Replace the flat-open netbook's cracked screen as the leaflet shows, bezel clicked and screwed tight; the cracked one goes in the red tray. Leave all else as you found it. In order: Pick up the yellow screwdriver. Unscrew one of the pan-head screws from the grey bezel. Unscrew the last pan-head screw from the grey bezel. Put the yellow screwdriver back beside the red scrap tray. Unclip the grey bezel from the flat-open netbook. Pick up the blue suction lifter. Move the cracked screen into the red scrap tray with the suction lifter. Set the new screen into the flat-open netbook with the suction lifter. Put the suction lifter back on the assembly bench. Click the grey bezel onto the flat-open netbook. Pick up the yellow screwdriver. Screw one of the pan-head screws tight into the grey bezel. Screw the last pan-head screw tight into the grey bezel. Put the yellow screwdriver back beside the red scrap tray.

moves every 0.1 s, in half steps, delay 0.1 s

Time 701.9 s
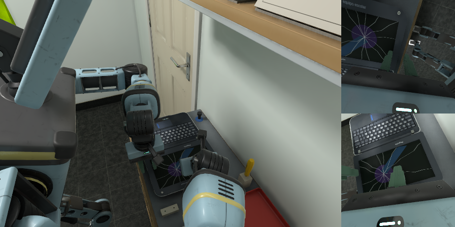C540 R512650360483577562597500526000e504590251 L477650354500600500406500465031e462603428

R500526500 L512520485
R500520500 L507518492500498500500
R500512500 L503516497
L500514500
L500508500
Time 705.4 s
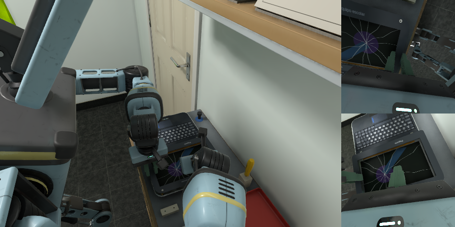C540 R512645360483577562597500526000e504589251 L480651351500600500407500463018e462604426

R509436512500516500540 L487490542
R517462517499530502540 L478494573
R521478525499540502533 L474496588
R525486526502544501500 L471498590
R527490525502546501500 L473496586
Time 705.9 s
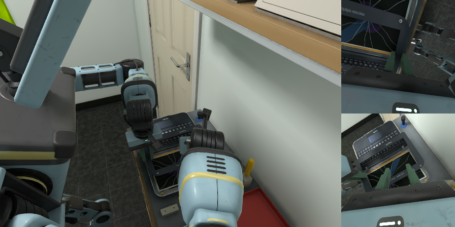C540 R516632364499577564600500502046e503579252 L475648368501600500407500463018e457603439

R527490525499548502500 L473496586
R525490524499548502500e504462540 L474496588
R524490522500544500500e504468542 L473496590
R514494514500528500500 L472496588
L473496586
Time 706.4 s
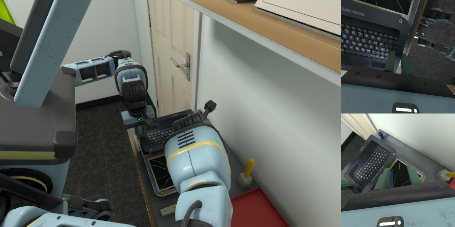C540 R523629371525577559592500461046e504569261 L467647392501600500407500463018e441602461

L473496584
R501500498 L473496584
L475496587
L474496588e407484545
L472496588e403482539
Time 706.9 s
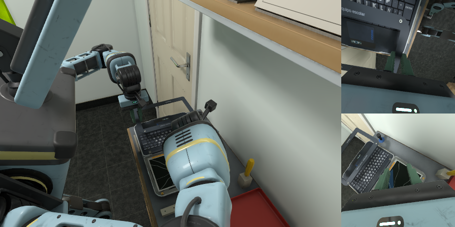C540 R523629371526577559591500459046e505569262 L459646416500600500407500464018e418601477

L473496586e404486531
L475496587e406488523
L477496581
L484498549
hold
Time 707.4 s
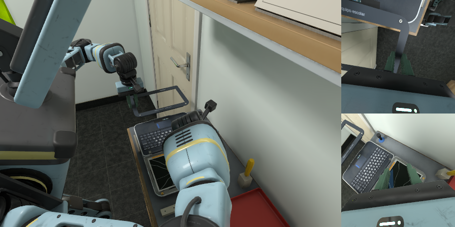C540 R523629371526577559591500459046e505569262 L452645438500600500407500463018e392597484

L502500501
hold
R502502507
R501514543500504500500
R503526580500508500500
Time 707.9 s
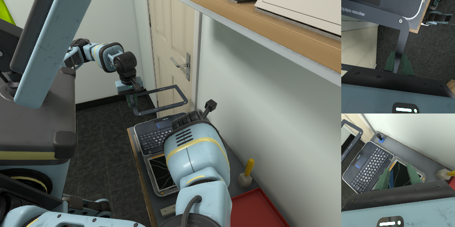C540 R523629371526577559591500459046e505569263 L452645439500600501407500464018e390597484

R504530599500508500500e518512609
R503528601500508500500e509510608
R502528599500510500500
R505528598500510500500
R506528600500510500500
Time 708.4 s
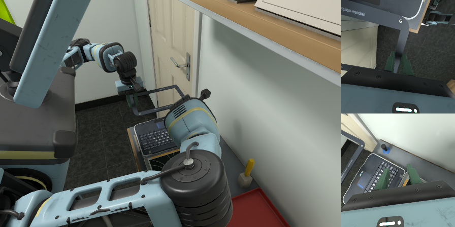C540 R523637396530577556588500452046e508573290 L452645439500600501407500463018e390597484

R504528599501510498500e481528604
R504528599501510498500e472530605
R504526593501508498500e468536599
R502516558e477522556
R500504517502502501500
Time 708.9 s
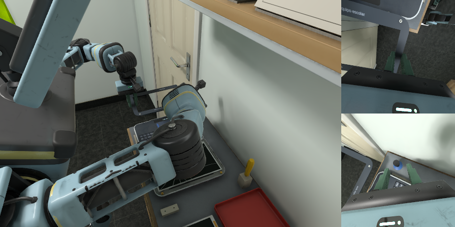C540 R524645425535577553583500445046e502582318 L452645439500600501407500463018e390597484

hold
hold
hold
hold
R505520508
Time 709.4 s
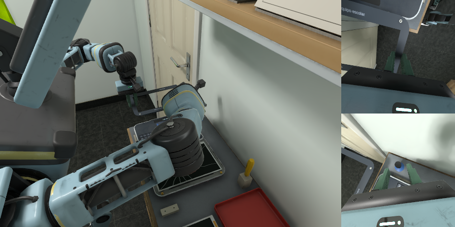C540 R524645426536577553583500444046e501583320 L452645439500600500407500463018e390597484

R510540514
R511544521
R517536523
R517534523
R516532521501500498500
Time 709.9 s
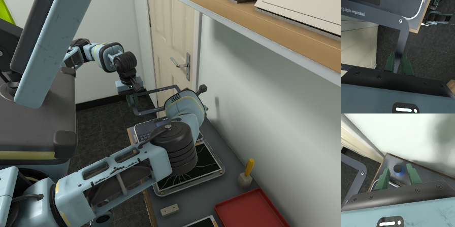C540 R527654430535577553583501444046e499590326 L452645439500600501407500463018e390597484

R508520512
hold
hold
R500498500500500500460
R502500501500500500460
R502500501500500500460
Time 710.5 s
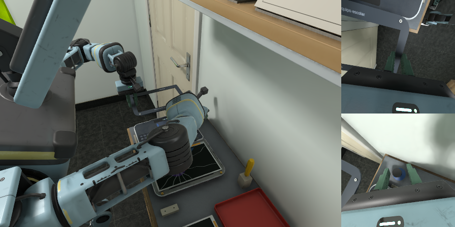C540 R528658433536576554583500444042e497594329 L452645439500600500407500463018e390597484

R500500500500500500472
hold
hold
hold
hold
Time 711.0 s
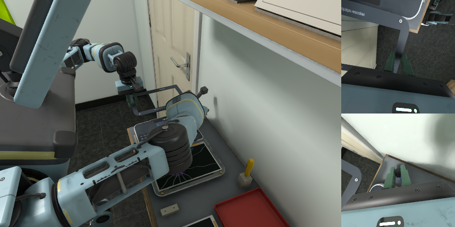C540 R528658433535576554583500445015e497594329 L452645439500600500407500463018e390597484

R503492499
R503478499
R502448501
R494434493
R478442473500496500500
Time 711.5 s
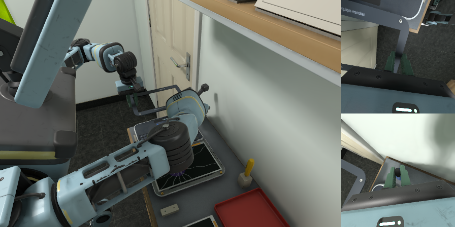C540 R529652433536576554583500444014e498591328 L452645439500600500407500463018e390597484

R467464450500492500500e528450442
R468482441500476500500
R473498441499462502500
R476506442499456502500 L500500500
R476506442500454500500
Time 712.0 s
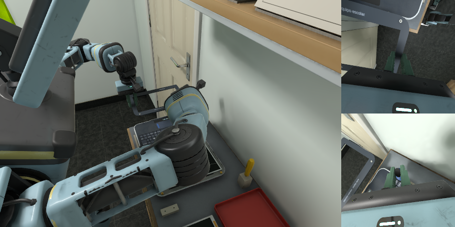C540 R523643422529576558589499455014e505581312 L452645439500600500407500463018e390597484

R477506440500454500500
R477506440500456500500
R477506440500456500500
R477506440500454500500
R478506439500454500500
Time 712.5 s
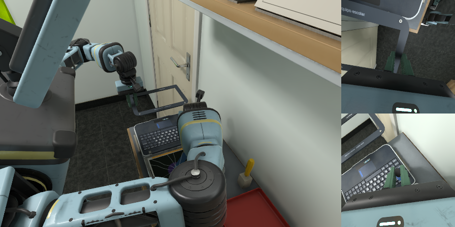C540 R516645404501577564600499499014e510586292 L452645439500600500407500463018e390597484

R478508439500456500500
R476508438499456502500
R477506436497454501500
R479504437498456499500
R479506437500456500500
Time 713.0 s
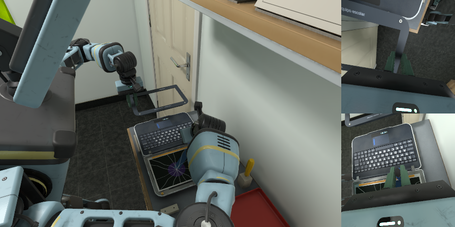C540 R511646389476576560593500537014e510595278 L452645439500600500407500463018e390597484

R479508437500456500500e497512473
R479506435500456500500
R479506435498456499500
R482506440498458499500
R489504462497474501500
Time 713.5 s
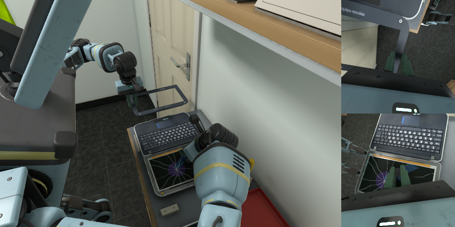C540 R504647369452577543566499575014e509599270 L452645439500600500407500463018e390597484

R498500489499492502500
R500500500500498500500
hold
hold
hold
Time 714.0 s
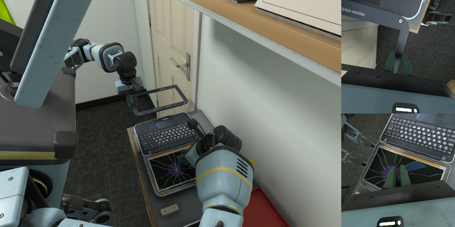C540 R503647364447576537557500582014e509600269 L452645439500600500407500463018e390597484

R497512501500498500500
R495522502500496500500
R497522501
R500516500
hold
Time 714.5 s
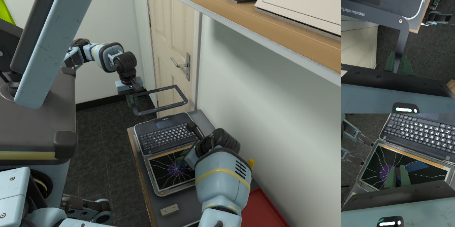C540 R502651364446576536555500583014e509601270 L452645439500600500407500463018e390597484

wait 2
R500502500
R500496500
R500486500
R500476500
R500468500
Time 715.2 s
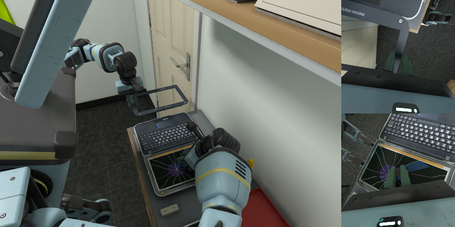C540 R502651364446577536555500583014e509601270 L452645439500600500407500463018e390597484

R500468500
R500478500
hold
hold
hold
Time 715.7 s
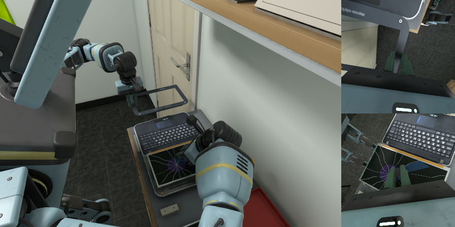C540 R502644364447577536555500583014e509598270 L452645439500600500407500463018e390597484

R508496467500520500500e490488447
R514494433500542500500e475482399
R518492417500550500500
R518492417500548500500
R521492420500548500500
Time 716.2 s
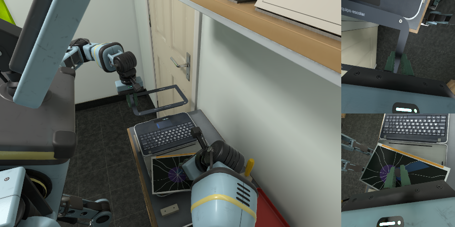C540 R506643350460577550578500563014e505596252 L452645439500600500407500463018e390597484

R522492423502548501500
R529494421502548501500
R535496421500548500500
R543498424500548500500
R548500426500548500500
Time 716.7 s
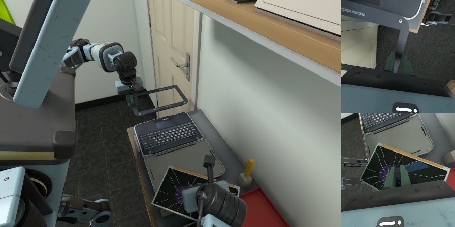C540 R514642329487577563598499521014e488594226 L452645439500600500407500463018e390597484

R555502426500548500500
R559502426500548500500
R561502427500546500500
R562502431500546500500
R566506443500544500500
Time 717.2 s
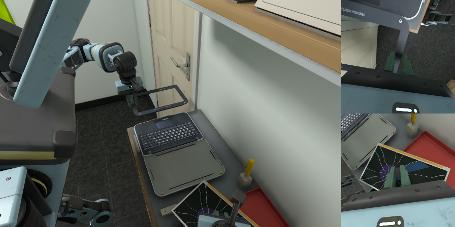C540 R530642309516577562597499476014e474593214 L452645439500600500407500463018e390597484

R571510458500540500500
R576514479500530500500
R580516497500522500500e543498529
R584518510500518500500
R580516514498516499500
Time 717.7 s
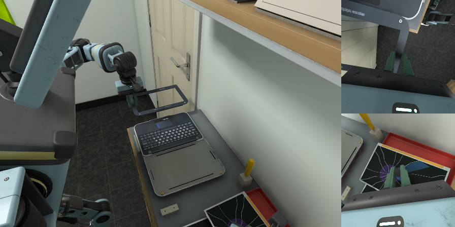C540 R551646302534577555585500448014e476594216 L452645439500600501407500463018e390597484

R550512510498510499500
R516502504501504498500
hold
hold
hold
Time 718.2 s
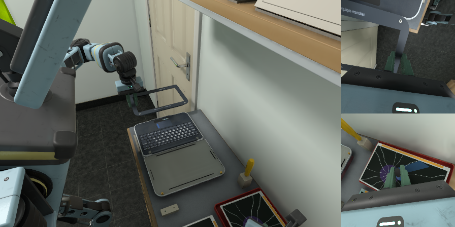C540 R560648304538576552582499442014e483594221 L452645439500600501407500463018e390597484

hold
R504512500500498500500
R507526498500496500500
R506530500
R502524501
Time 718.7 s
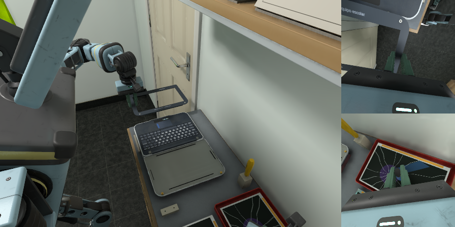C540 R560651304537577553583499444014e484595222 L452645439500600500407500463018e390597484

R498518499
R500510500
R500506500
hold
hold
hold
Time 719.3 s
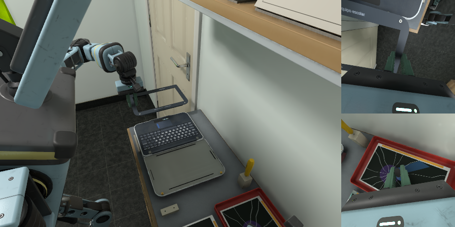C540 R561656304537576553583499444014e484596223 L452645439500600500407500463018e390597484

R500506500
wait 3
R497504501489500490500
R495504502481500476500
R492504504479500471500
R492502504478500473500
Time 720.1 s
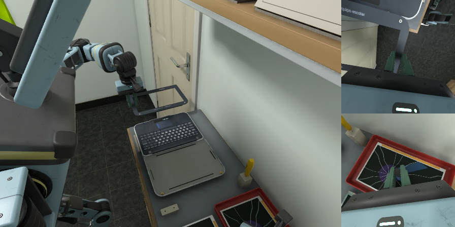C540 R560655304546576547582485444014e484596222 L451645439500600500407500463018e390597484

R497496503485500482500
R499486502
R500474500
R500468500
R500478500
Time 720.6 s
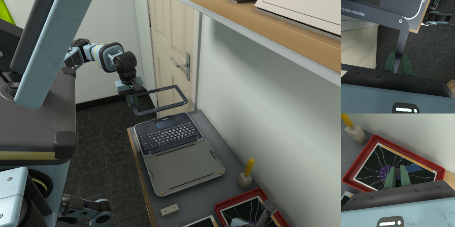C540 R560652305554574540579472446014e483596221 L452645439500600500407500463018e390597484

hold
hold
R462488486510500512500
R425478472519500524500
R411478465522502527500
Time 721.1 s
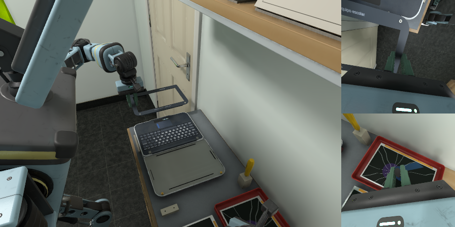C540 R554648302549575544581479445014e481595219 L452645439500600500407500463018e390597484

R409486464519502528500
R411498465512500519500
R409512462505498508500
R406522459e409500462 Le500498500
R414526462501500503500
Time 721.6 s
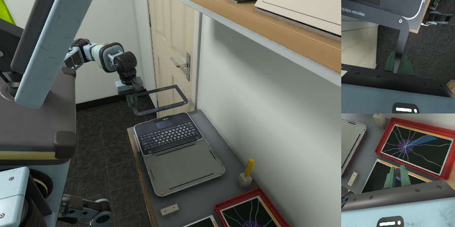C540 R529647292537577552582499443014e460593206 L452645439500600500407500463018e390597484

R449516477
R484508492
R500502500
hold
hold
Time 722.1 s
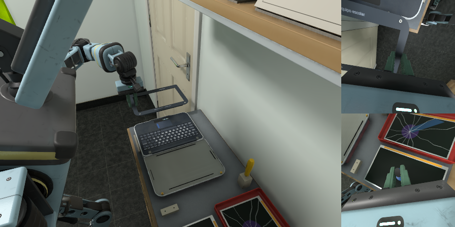C540 R520650288536577553582500443014e448593202 L452645439500600500407500463018e390597484

hold
R500500500
R502506501
R504516500500498500500
R505522498
